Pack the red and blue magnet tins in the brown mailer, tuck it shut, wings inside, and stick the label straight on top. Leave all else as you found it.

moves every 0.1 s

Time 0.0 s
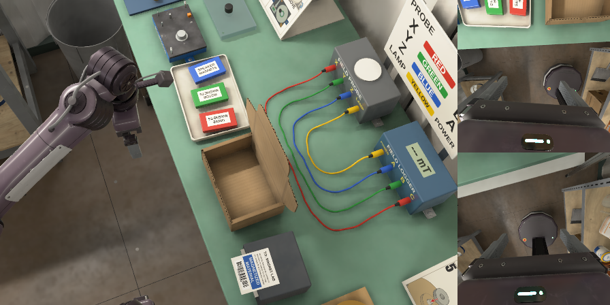C565 R468751270500600500524500403110e416716199 L452743374500600500523500403110e390715314

R499499499 L499499499
B501503500
B503510500
B507519500
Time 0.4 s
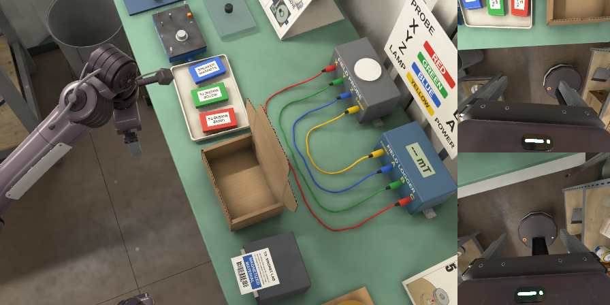C565 R468751272500600500524500403110e416716201 L452743376500600500523500403110e391715316

B510528500
B513536501
B515543501
B517548501
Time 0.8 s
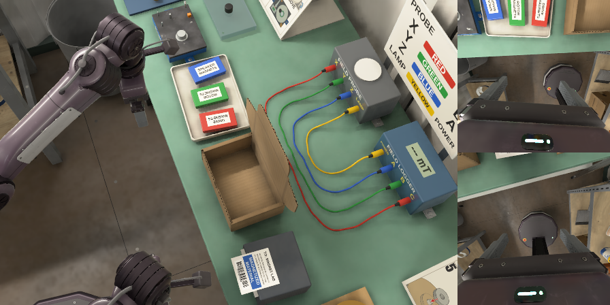C565 R471751291500600500524500403110e418716217 L454743395500600500523500403110e392715332

B519551500
B519553500
B519553501
B518552501
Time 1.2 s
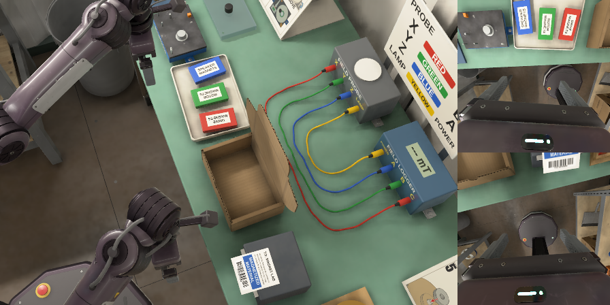C565 R473751317500600500524500403110e421716242 L457743421500600500524500403110e395715357

B517549501
B516544500
B514537500
B511529500
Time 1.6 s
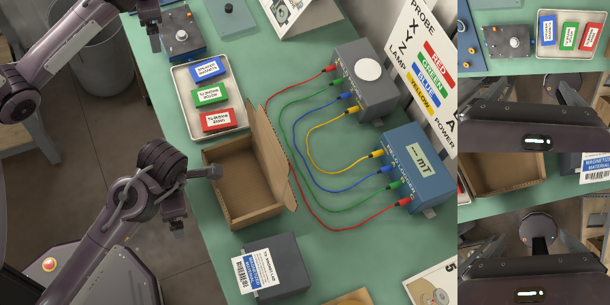C565 R475751335500600500524500403110e423716262 L458743439500600500524500403110e397715378

B507521500
B504512500
hold
hold
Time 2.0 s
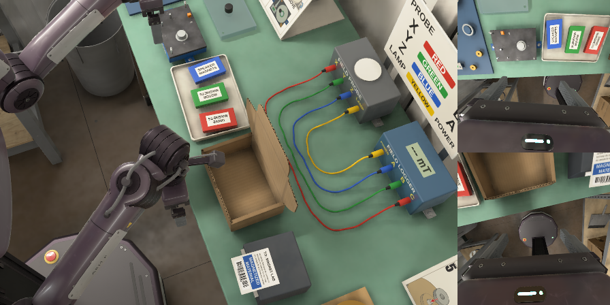C565 R475751341500600500524500403110e423716269 L459743445500600500524500403110e397715384

hold
R500500500
hold
hold
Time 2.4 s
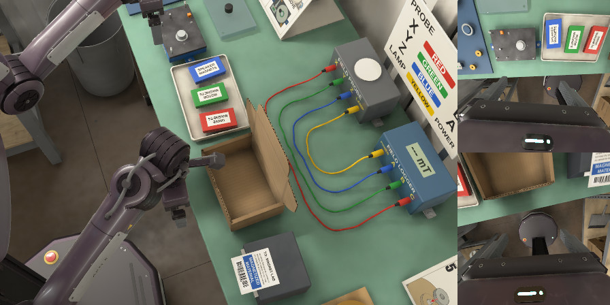C565 R476751341500600500524500403110e424716269 L459743445500600500524500403110e398715384

hold
hold
hold
hold
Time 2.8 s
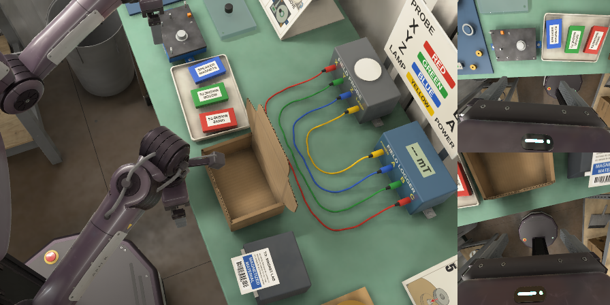C565 R475751341500600500524500403110e423716269 L459743445500600500524500403110e397715384

hold
L501498500501501500500
L505496502503503500500
L510493502506505499500
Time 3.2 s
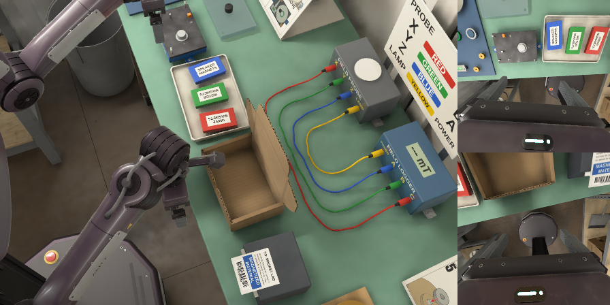C565 R476751341500600500524500403110e424716269 L460742446500600502522502402110e398715385

L515490502508507499500
L520487503510510498500
L526485503512512498500e506497510
L531483501513515497500
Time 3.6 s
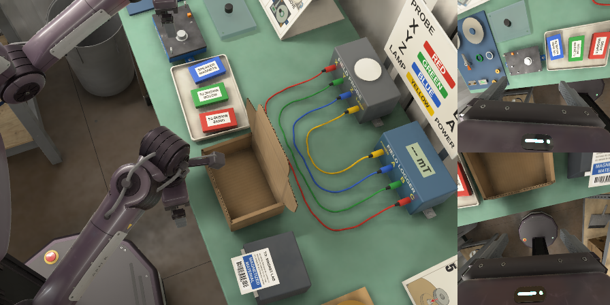C565 R476751341500600500524500403110e424716269 L471737448504598519505519402110e398714389

L535481497515517497500
L539479492516519496500
L542479487517522496500e504494516
L544481479517525495500e505493517
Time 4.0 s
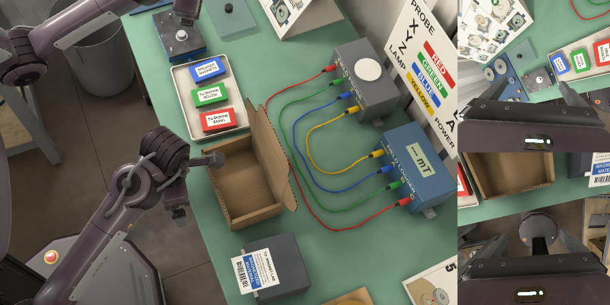C565 R476751341500600500524500403110e424716269 L489728444517590540476543413110e399712397

L543484470516527495500e503492519
L541487463515528495500e503489523
L539489461513525492500e503485528
L535492463508520488500e501481533
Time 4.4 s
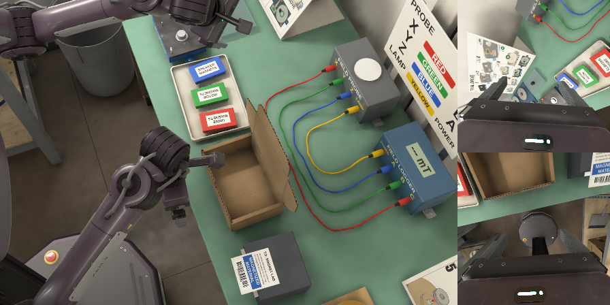C565 R476751341500600500524500403110e423716269 L508723429543577547452564439110e400706408

L528498464502517487500e500477535
L522503469497516488500e501473535
L518507477492514490500e501472533
L514509485488512492500e501470530
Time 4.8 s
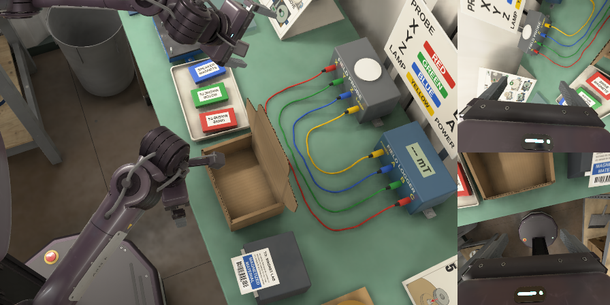C565 R475751341500600500524500403110e424716269 L518726418564570532451569446110e399695423

L507511492485510495500e500468528
L498513497484508499500e498467526
L488516503482506503500e496465524
L479517509481503506500e493465522
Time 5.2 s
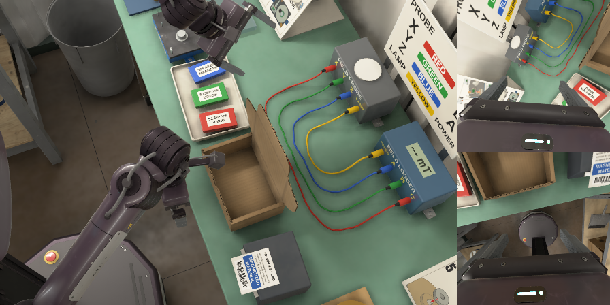C565 R476751341500600500524500403110e423716269 L518732418567574509446557438110e397680435

L470515515480500509500e491464520
L463513520479497512500e489464517
L459508521481497514500e489464514
L463503512489503513500e495472509
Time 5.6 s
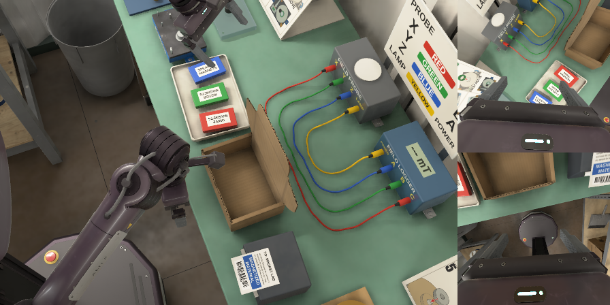C565 R475751341500600500524500403110e423716269 L500738427552584485440523423110e392664443

L473498501497510510500e502481505
L479497495502513507500e505483504
L481496496503514506500e505485503
L480496498502513506500e504488502
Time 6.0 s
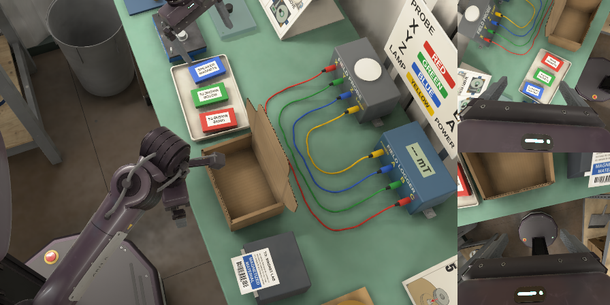C565 R476751341500600500524500403110e423716269 L490737425538590477424516437110e392655445

L478496501502511506500e502488502
L478497502501510506500e500490501
L479496502501508505500e500491501
L480496501500507505500e500491501
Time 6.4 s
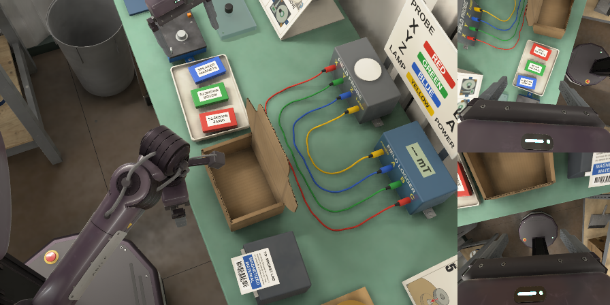C565 R475751341500600500524500403110e423716269 L481736426527593474415510448110e391650446

L481496501500507505500e501491501
L482497502500506504500e500493501
L483497502499505504500e498494500
L485497501499504503500e498496500
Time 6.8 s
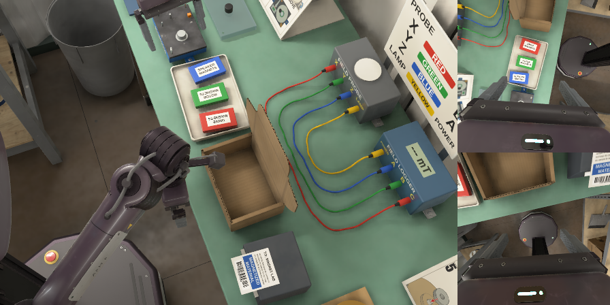C565 R476751341500600500524500403110e423716269 L474735427520594471411505455110e390646446

L487497501499503503500e501497501
L488497500499503503500e502497501
L491497500
L493498499500501501500
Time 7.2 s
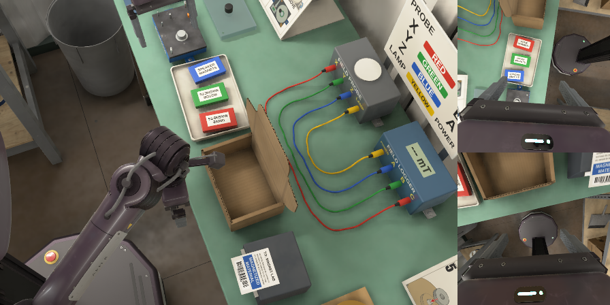C565 R476751341500600500524500403110e423716269 L469734428515594469409501459110e388645446

L495499499500501501500
L497499499
hold
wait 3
L499499498
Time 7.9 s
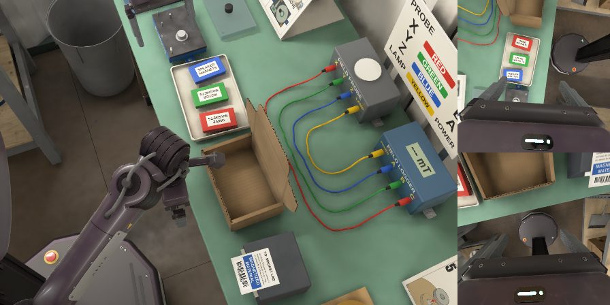C565 R476751341500600500524500403110e423716269 L468734428514594469408500460110e388645446

L498498497
hold
hold
hold
R503498495501500498500 L502504499500500500494
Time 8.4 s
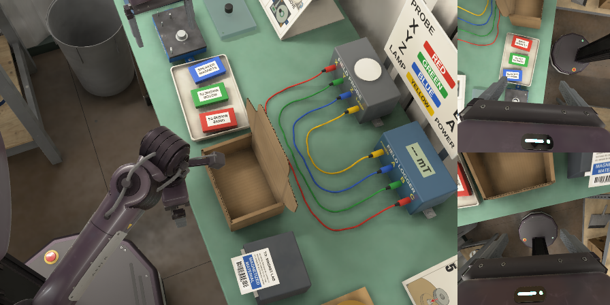C565 R476751341500600500524500403110e423716269 L468734428514594469408500460110e388645446

R507496490502499495500 L506511501
R513494483502498492500 L511522503
R520492476503498489500 L516531504
R525489469505497486500 L520539505
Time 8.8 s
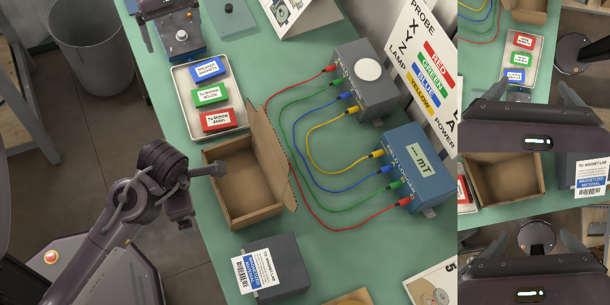C565 R482749334512599504526501403110e423717261 L473744430513594468408500460104e395648446

R528487465506496483500 L523542507e538515492
R530486464505497481500 L521540507
R530486463505497481500 L518533506
R530486463505497482500 L511524503
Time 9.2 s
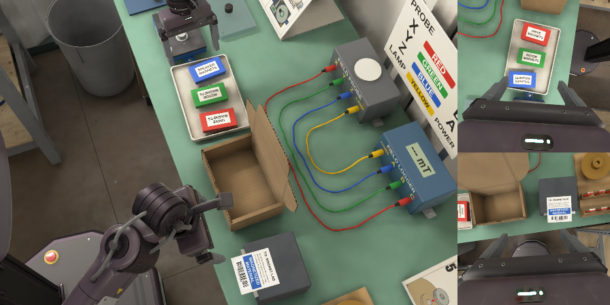C565 R496743319537592514532502405110e419714243 L483761433513594468408499460104e411655442

R528486465504497484500 L507514502
R525487469503498487500 L503505501
R520489473502499490500
R514492481501499494500 L499499500
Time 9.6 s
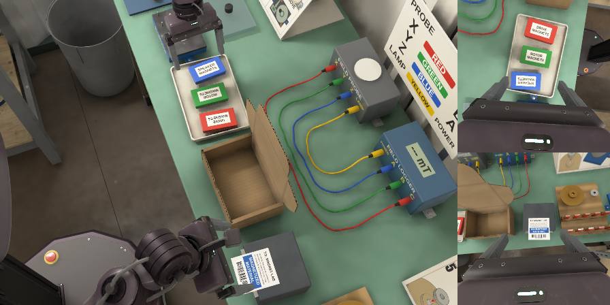C565 R507738307553583520535501406110e410713238 L485765434514594468408500460104e414657440

R508496488501500497500
R504498493
hold
L499499498
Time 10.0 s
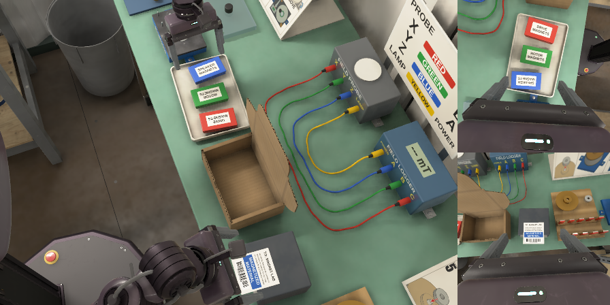C565 R510736303556580522536500407110e407713241 L485766434514594469408500460104e414657440

hold
hold
hold
hold
R498499498
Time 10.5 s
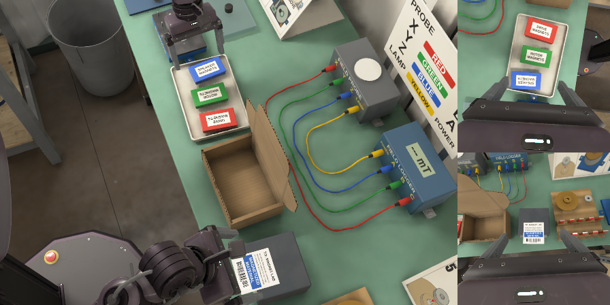C565 R510736303556580521535500406110e407713241 L485766434514594469408500460104e414657440

hold
hold
hold
Re506500495
Re512498487
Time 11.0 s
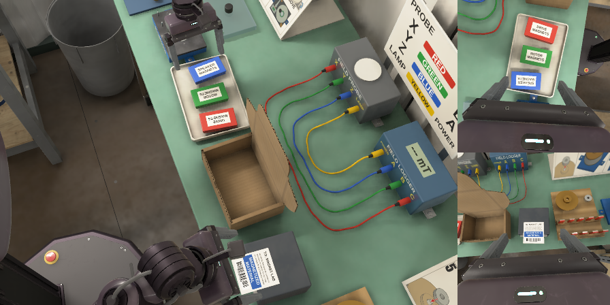C565 R510736303556580522535500406110e407713240 L485766434514594469408500460104e414657440

Re517496483
Re518495483
R499500499500499500500e520495484
Re521494484
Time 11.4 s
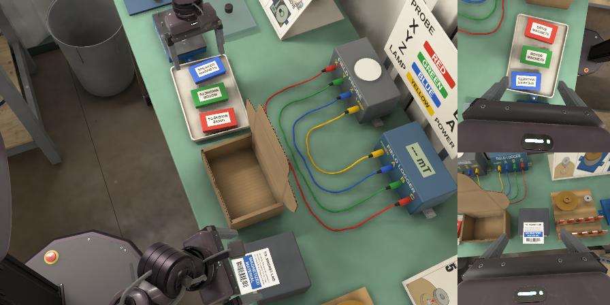C565 R510736303556580522536500407110e415710231 L485766434514594469408500460104e414657440

Re523492484
Re525490483
Re527488483
Re528485483
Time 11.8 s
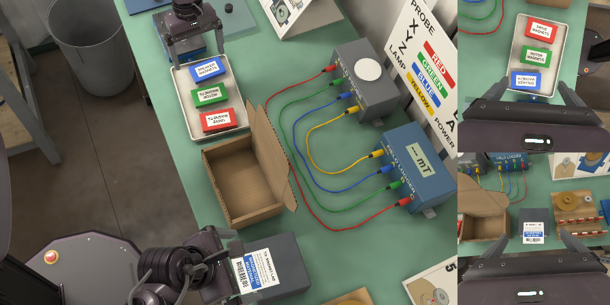C565 R510736303556580521536500407110e427705222 L485766434514594469408500460104e414657440

Re529482483
Re530480484
Re531478485
Re530476487
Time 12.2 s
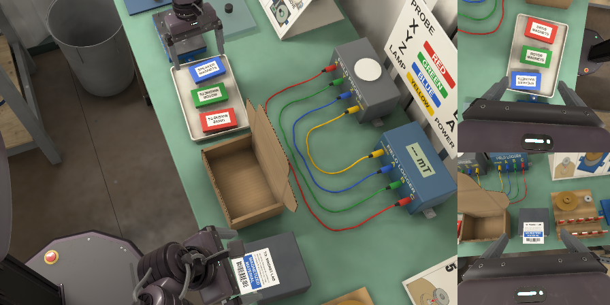C565 R510736303556580521536500407110e440695214 L485766434514594469408500460104e414657440

Re528475489
R500499499e527475492
Re526475494
Re524475495
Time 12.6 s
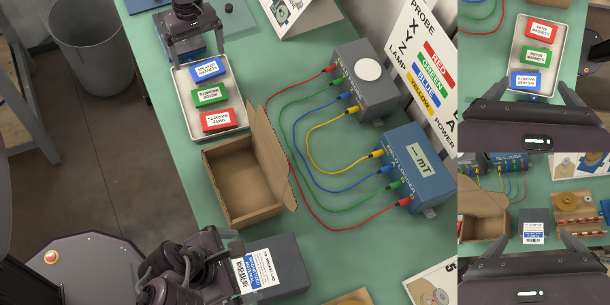C565 R510736303556580522536500407110e452684210 L485766434514594469408500460104e414657440

Re522475497
Re521476499
Re520477500
Re518478502
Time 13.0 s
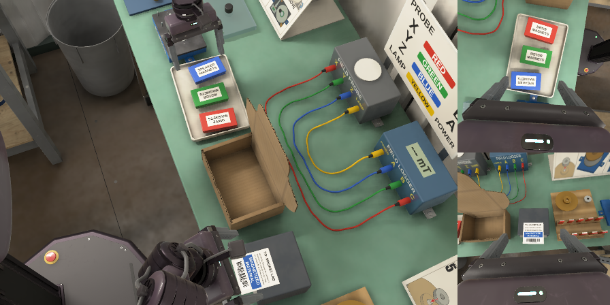C565 R510736303556580522536500407110e461673209 L485766434514594469408500460104e414657440

Re517478503
hold
hold
R498500499
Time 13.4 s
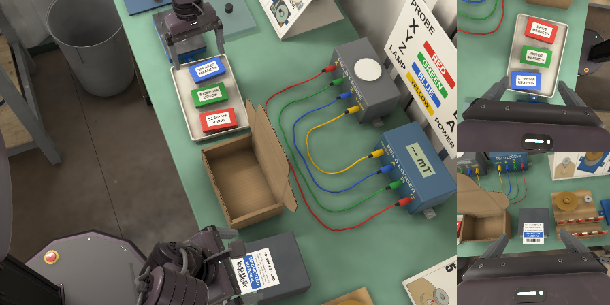C565 R510736303556580522536500407110e465667210 L485766434514594469408500460104e414657440

hold
hold
L501504500
L504510501
L507518502500499500500
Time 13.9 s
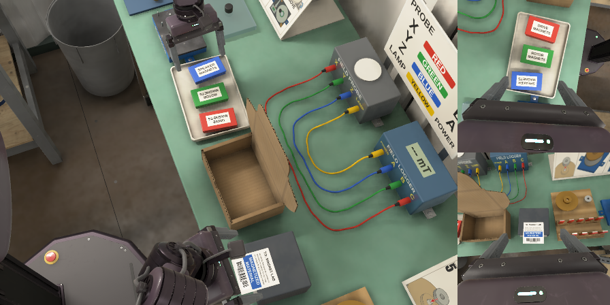C565 R510736303556580522536500407110e465667210 L485767434514594469408500460104e416659439

L509524503
L507523502
L504518500501499500500
L501511500
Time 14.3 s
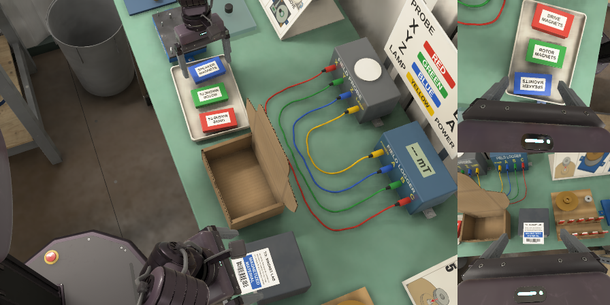C565 R510736303556580522536500407110e465667210 L489778436514594469409500458104e423665434

L499506500
hold
hold
L499499499
hold
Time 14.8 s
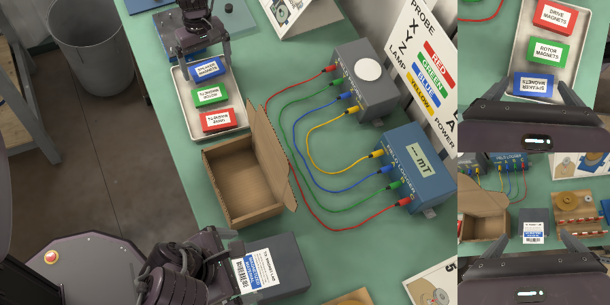C565 R510736303556580522536500407110e465667210 L489780436514594469409500458104e424666433

L499499499500500500460
L498499499500500500460
L498499499500500500460
hold
L499498499500500500460
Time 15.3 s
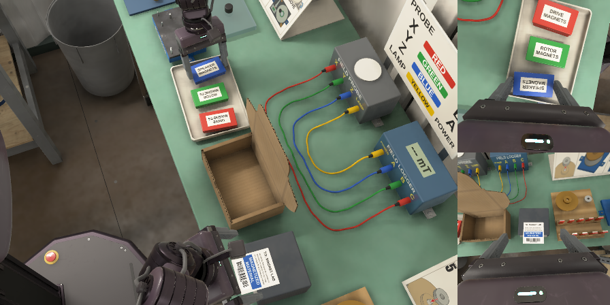C565 R510736303556580522536500407110e465667210 L489780436514594469409500458085e424667433

L499499499500500500460
L499498499500500500490
L499494499500500500490
L499489497500499500490
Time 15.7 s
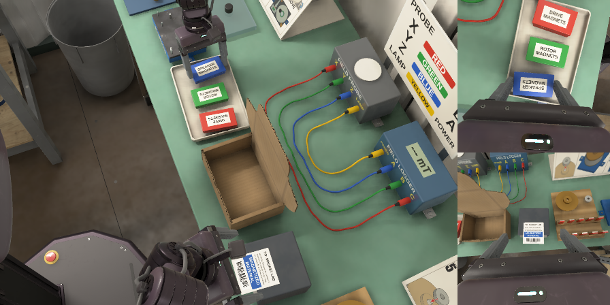C565 R510736303556580522536500407110e465667210 L489779436514594469409500458084e423666433

L498483491500495500500
L497478483500490500500
L496477471500483500500e475488514
L494479460500476500500e474491513
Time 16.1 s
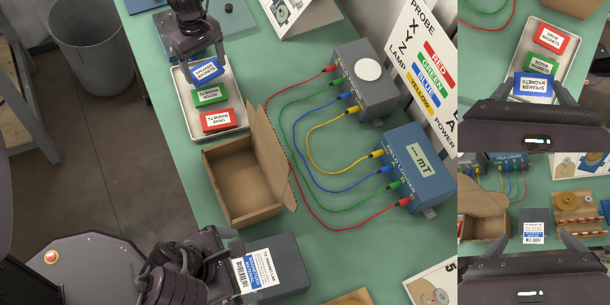C565 R510736303556580522536500407110e465667210 L488770426520594473420500440084e414661439

L494479454500472500500e476494510
Re503498502 L496479452500471499500e484498506
L500482452499472500500
L506487454499473500500
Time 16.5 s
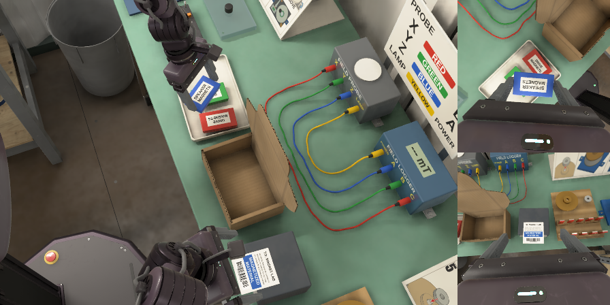C565 R510736303556580522536500407110e465666210 L488762406530594484453500412084e406660442

L514493455500474500500
L522496455500476500500
L525498455500477500500e540518477
L525499456500477500500e542517472
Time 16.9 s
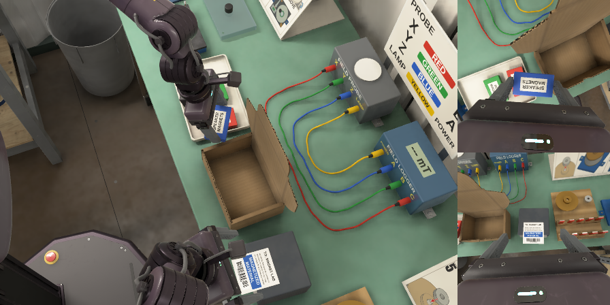C565 R510736303556580522536500407110e465666210 L497761389533594495485500401084e419667435

L525499457500477500500
L525498457500477500500
L523499458500477499500
L521499461500479499500
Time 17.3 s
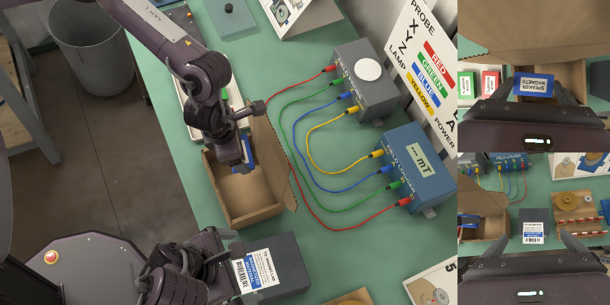C565 R510736302556580522536500407110e465666210 L511761368533594508524500403084e437675419

L516499471500484500500
L510498482500490500500e517502474
L503498492
L500498499
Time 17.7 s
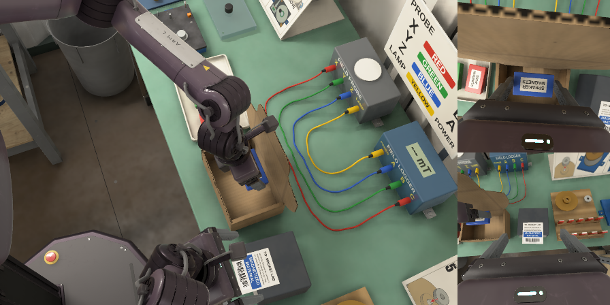C565 R510736302556580522536500407110e465666210 L516761361531594513536501407084e444678408

hold
L498499501500499500500
hold
hold
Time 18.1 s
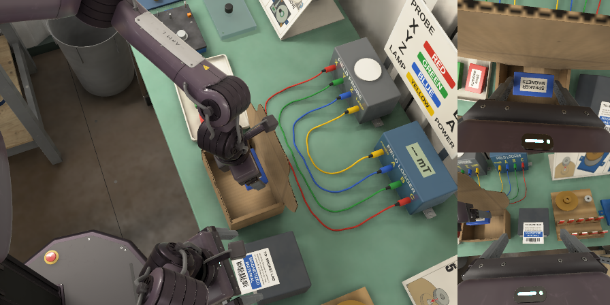C565 R510736303556580522536500407110e465666210 L515761361531594513537501407084e445678407

hold
hold
L499499502
L499499503
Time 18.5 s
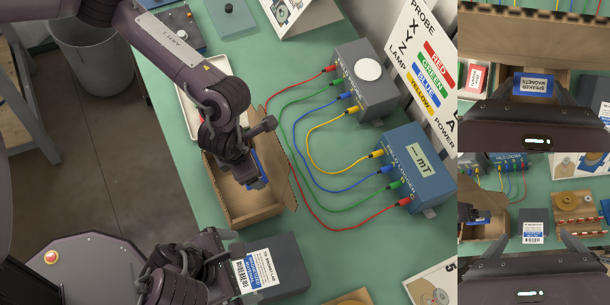C565 R510736302556580522536500407110e465666210 L515761361531594513537501407084e445678407

L498499503
hold
hold
L500503500
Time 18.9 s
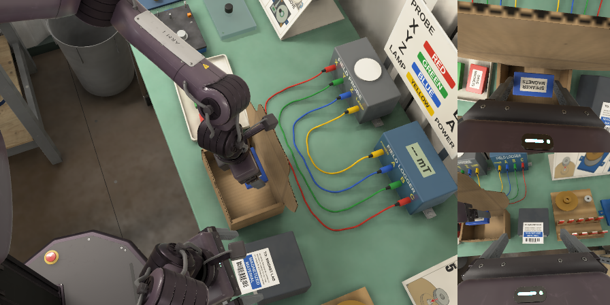C565 R510736302556580522536500407110e465666210 L515762362531594513537501407084e444678408

L502510500
L503520501
L504526502
L504527501500501499500
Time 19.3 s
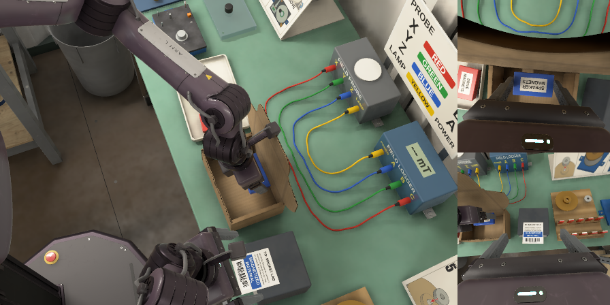C565 R510736302556580522536500407110e465666210 L517770362531594513537501407084e444680405

L503524501
L502517501
L501511501
L500506502
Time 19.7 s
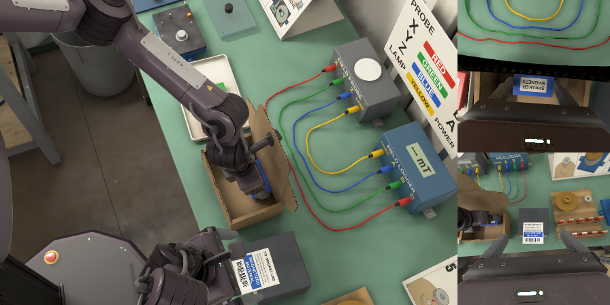C565 R510736302556580522536500407110e465666210 L519779363531594513536501407084e444683402

L500502501
hold
L499499500
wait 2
L498499501499500500520
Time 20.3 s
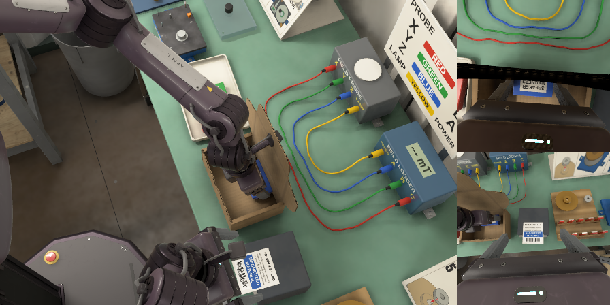C565 R510736302556580522536500407110e465666210 L519780363532594513536501407084e444683401

hold
hold
hold
hold
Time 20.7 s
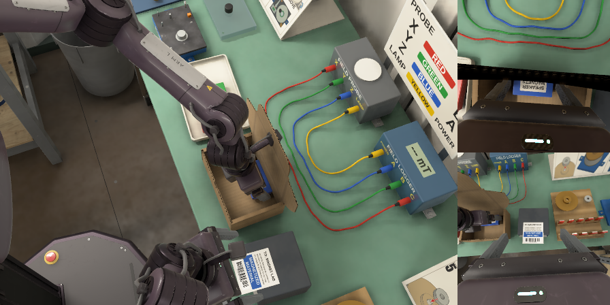C565 R510736302556580522536500407110e465666210 L519780363531594512536500407094e444683401

hold
L499498501
L498494500
L497488500e504494502
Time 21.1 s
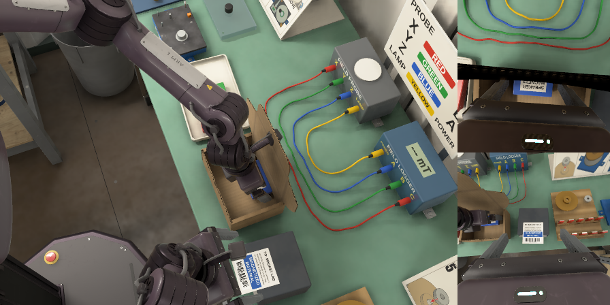C565 R510736302556580522536500407110e465666210 L519779363532594512536500407104e444683402

L493477500
L488468500500502500500
L482469506500509500500
L479475515500516500500
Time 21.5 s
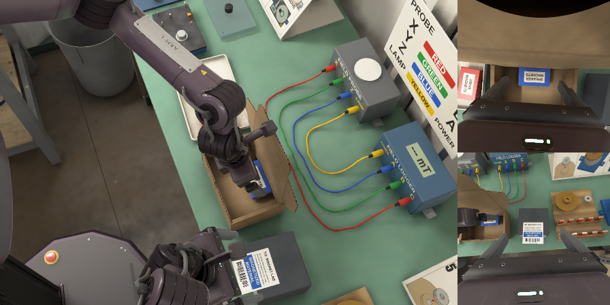C565 R510736302556580522536500407110e465666210 L516768362532594511533500406104e442679410

L476485526500523500500
L475494533500529500500
L475498536500532500500e470478539
L475499536500533500500
